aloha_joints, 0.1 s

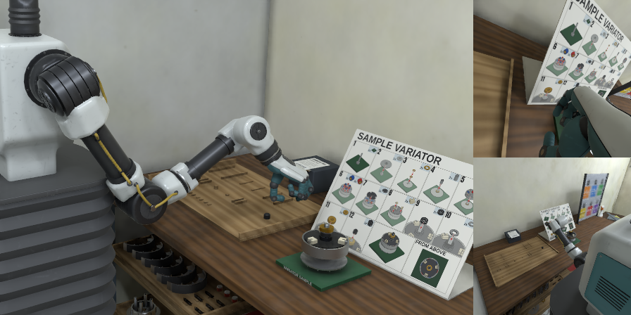R joints 26 -2 94 -22 -86 27, 554 -272 103, 2 -1 -100, 85 -53 2, 16, tips 17 24 106, 17 67 107, 6 44 73, -10 40 65, -21 39 59. Torso joints 398. Base. Camera -520 -1460 761, 57 76 -32, 81 -59 4
[0.462, -0.043, 1.635, -0.378, -1.494, 0.474, 0.17, 0.017, 0.024, 0.106, 0.017, 0.067, 0.107, 0.006, 0.044, 0.073, -0.010, 0.040, 0.065, -0.021, 0.039, 0.059, 0.398, 0.000, 0.000, 0.000]

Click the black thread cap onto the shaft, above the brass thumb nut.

[0.449, -0.086, 1.655, -0.242, -1.427, 0.220, 0.18, 0.017, 0.025, 0.106, 0.017, 0.070, 0.108, 0.006, 0.044, 0.075, -0.010, 0.040, 0.067, -0.021, 0.039, 0.060, 0.398, 0.000, 0.000, 0.000]
